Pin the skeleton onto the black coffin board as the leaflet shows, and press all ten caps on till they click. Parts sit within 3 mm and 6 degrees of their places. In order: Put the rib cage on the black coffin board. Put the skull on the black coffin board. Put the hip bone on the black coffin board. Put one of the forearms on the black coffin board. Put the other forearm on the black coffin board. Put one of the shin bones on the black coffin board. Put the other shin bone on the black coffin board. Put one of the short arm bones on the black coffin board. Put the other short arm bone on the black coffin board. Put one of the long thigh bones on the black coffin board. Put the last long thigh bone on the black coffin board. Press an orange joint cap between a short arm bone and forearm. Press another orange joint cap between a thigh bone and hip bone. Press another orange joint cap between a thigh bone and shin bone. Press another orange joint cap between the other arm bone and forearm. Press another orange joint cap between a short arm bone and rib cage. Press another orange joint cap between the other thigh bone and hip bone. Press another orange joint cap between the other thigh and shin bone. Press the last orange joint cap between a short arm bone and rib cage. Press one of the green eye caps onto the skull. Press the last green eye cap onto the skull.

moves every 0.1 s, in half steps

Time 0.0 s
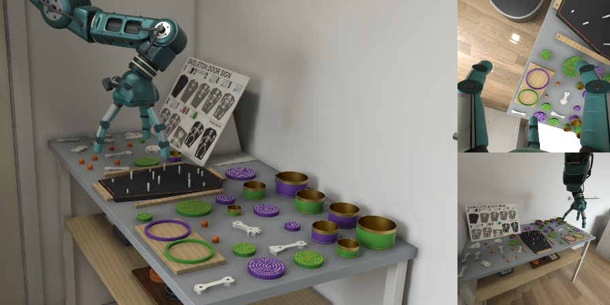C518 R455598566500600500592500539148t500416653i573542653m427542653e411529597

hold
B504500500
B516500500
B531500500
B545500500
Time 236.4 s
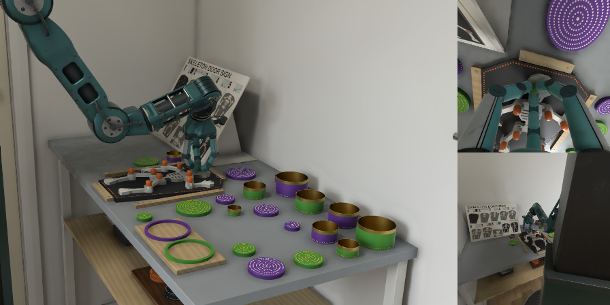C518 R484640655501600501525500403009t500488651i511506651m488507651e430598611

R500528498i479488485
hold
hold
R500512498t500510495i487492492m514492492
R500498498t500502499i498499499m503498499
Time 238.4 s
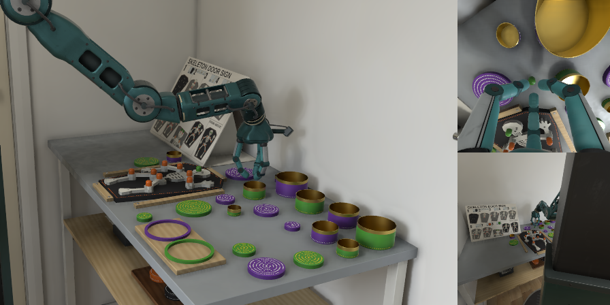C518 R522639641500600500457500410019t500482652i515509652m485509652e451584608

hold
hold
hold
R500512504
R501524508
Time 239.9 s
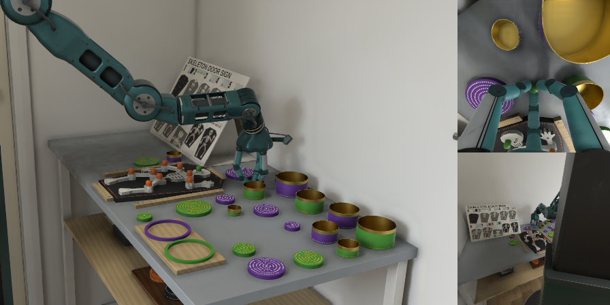C518 R522645642500600500457500410011t500486652i512507652m488507652e451583609

Rt500518490i477487484m523487484
R500500500
R500490500
R496476500
R482452504500502500500
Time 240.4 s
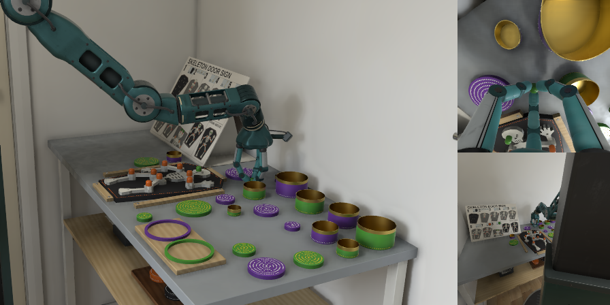C518 R522642642500600500457500410010t500487652i512507652m489507651e451584609

R465436507
R437444516500504500500
R411468520500506500500
R396488523498508500500
R392498526498508502500
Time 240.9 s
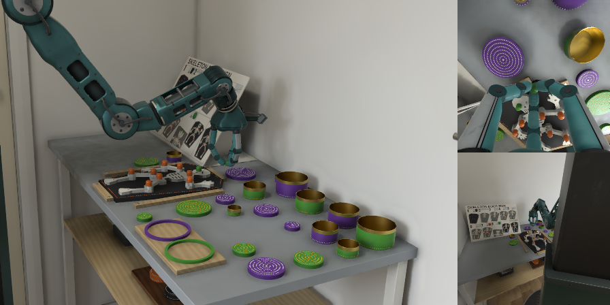C518 R502632646501600500452500412010t500487652i512507652m489507651e437595609

R404508523500506502500
R421516517500506502500
R451520510
R474518506
R490514503
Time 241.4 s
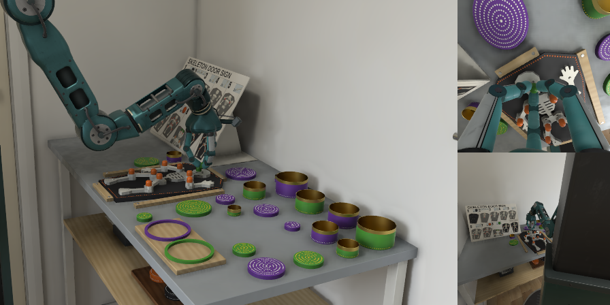C518 R487636650501600500449500414010t500487652i512507652m489507651e423603608

R498510502
hold
R500504500
hold
hold
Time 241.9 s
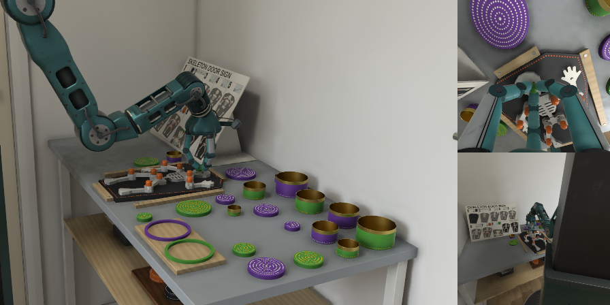C518 R487637650500600500449500414010t500487652i512507652m489507651e422603608

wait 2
R500502500
R500506500
R500510500
R500512498
R500512500
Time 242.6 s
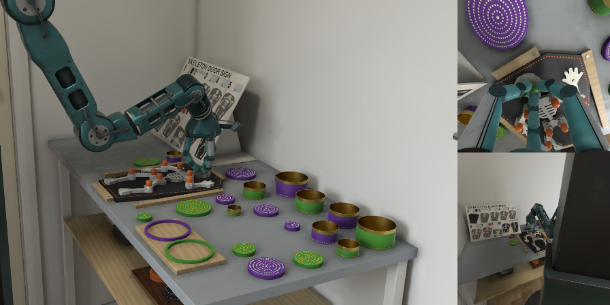C518 R487639650500600500449500414010t500487652i512507652m489507651e422603608

R500512500
R498512500
R498512498
R500518498
R500522500m521488486
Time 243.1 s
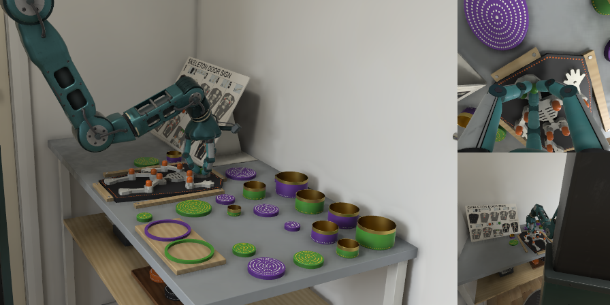C518 R487640650501600500450501414009t500487651i512507651m489506651e421603607

R498526498
R498528498
hold
hold
R498514500t500509495i487493493m513493493
R498498500t500501500i499499500m501499500
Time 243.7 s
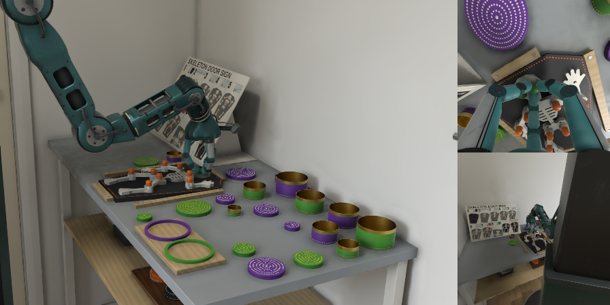C518 R487640650501600500450501414010t500487651i512507651m489507651e421603607

R498486500t500499500i501500500m499500500
R496472498
R485444491t500500499i500500499m500500499
R472424482t500496500i503502500m497502500
R455414472t500490501i509505501m491505501
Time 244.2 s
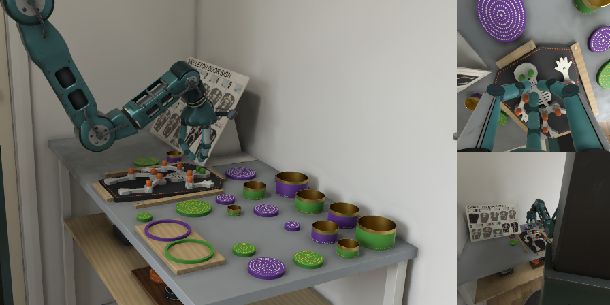C518 R483628647501600500450501414015t500484651i514508651m487508651e422603608

R443418465t500487501i511506501m489507501
R438440463
R443464469
R460482478t500498500m497502500
R479494488
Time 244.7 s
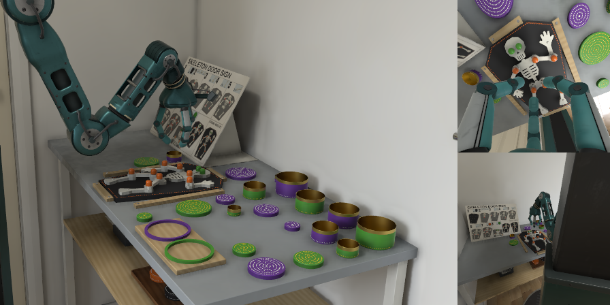C518 R470616640501600500450501414038t500472652i524514652m476514652e418605605

hold
hold
hold
hold
hold
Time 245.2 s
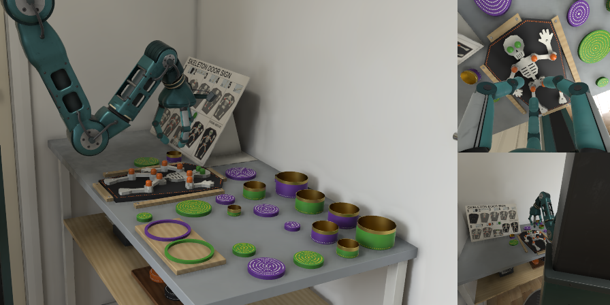C518 R470616640500600500450500414039t500472652i524514652m475514652e418605605

hold
hold
hold
hold
hold
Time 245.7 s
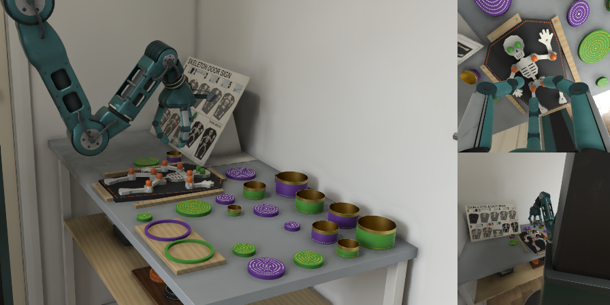C518 R470616640500600500450500414039t500472652i524514652m475514652e418605605

hold
hold
hold
hold
hold
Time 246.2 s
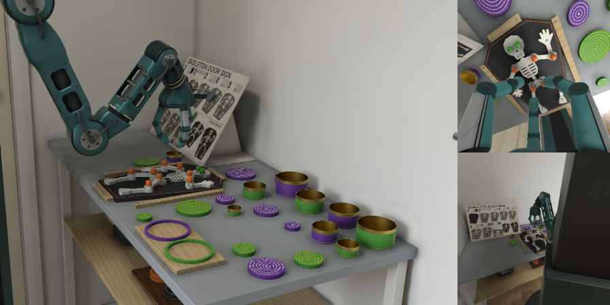C518 R470616640500600500450500414039t500472652i524514652m475514652e418605605

done
